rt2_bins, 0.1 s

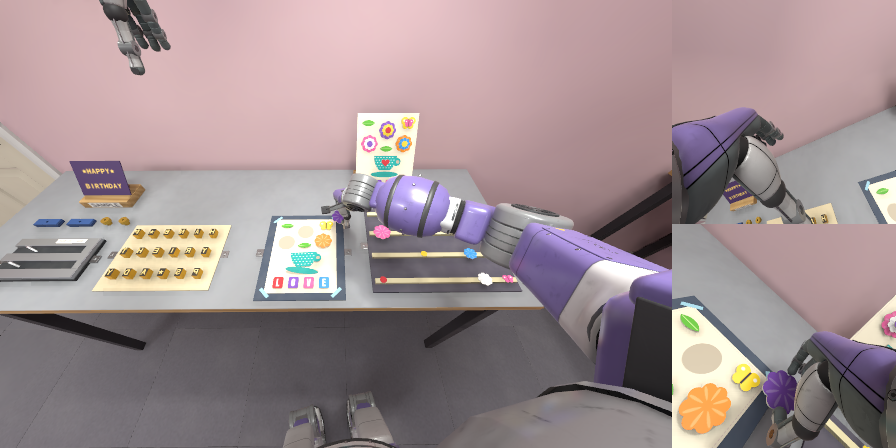R 532 -122 55, -1 0 -100, 100 4 -1, 30, tips 16 16 108, 16 78 109, 7 44 67, -10 42 59. L 553 182 491, 0 0 -100, -100 0 0, 96, tips 15 12 123, 21 -106 124, 4 -106 125, -13 -107 122. Base. Head -11 52. Camera 87 -15 595, 61 -12 -78, -20 -98 0

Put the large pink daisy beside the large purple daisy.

0 129 146 125 128 128 134 184 128 128 128 128 128 128 128 128 128 128 128 128 128 128 128 128 128 128 0 128 128 128 128 128 128 128 128 128 128 128 128 128 128 128 128 128
